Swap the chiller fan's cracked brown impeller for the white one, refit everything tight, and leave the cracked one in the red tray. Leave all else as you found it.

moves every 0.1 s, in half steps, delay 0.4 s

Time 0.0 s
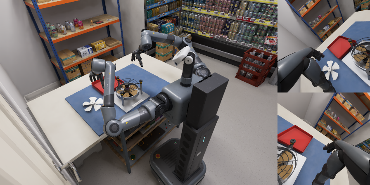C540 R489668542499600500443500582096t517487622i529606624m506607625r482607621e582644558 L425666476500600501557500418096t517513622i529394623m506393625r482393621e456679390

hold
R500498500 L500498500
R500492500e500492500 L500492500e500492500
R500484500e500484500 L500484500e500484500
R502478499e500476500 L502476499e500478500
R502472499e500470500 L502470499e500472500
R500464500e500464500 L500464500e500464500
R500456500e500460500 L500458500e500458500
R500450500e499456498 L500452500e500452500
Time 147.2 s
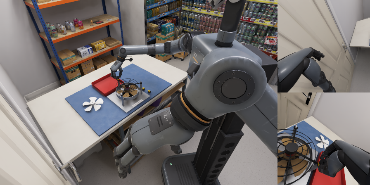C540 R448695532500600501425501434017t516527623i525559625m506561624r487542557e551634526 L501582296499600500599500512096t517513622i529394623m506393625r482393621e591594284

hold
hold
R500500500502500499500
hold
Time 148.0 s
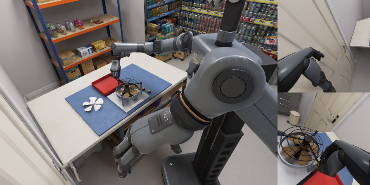C540 R449695531500600500468500405017t516527623i525559624m506561624r487542557e530628519 L501581297500600500599500512096t517513622i529394623m506393625r482393621e591594284

R501490502
R500494500
hold
hold
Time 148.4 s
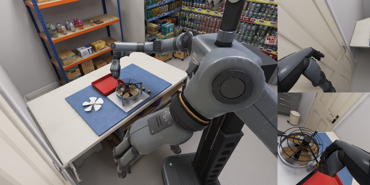C540 R449694531500600500468500405017t517527623i525559624m506561624r487542557e531628519 L501582297500600500599500512096t517513622i529394623m506393625r482393621e591594284

R502486499500502500500
R506472500500508500500
R524470503500522500500
R546478507499538498500
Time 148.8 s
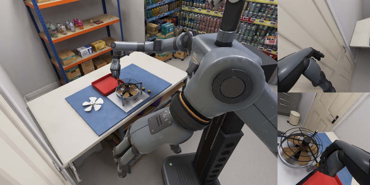C540 R449693531500600500468500405017t517527623i525559624m506561624r487542557e531628520 L501582297500600500599500512096t517513622i529394623m506393625r482393621e591594284

R575488509497546500500e627520545
R590496512497550500500e641536525
R604500515500554500500e654534509
R615502519500560500500e663520498
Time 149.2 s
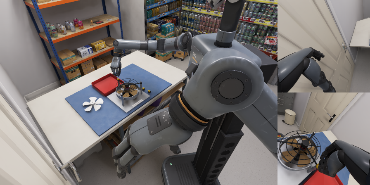C540 R452688532501600501457501410017t517527623i525559624m506561624r487542557e538628524 L501582296500600500599500512096t517513622i529394623m506393625r482393621e591594284

R621506519499570498500e670512482
R622512521499584498500e667512457
R615520522499592498500e652518434
R606532521499594498500e625530412
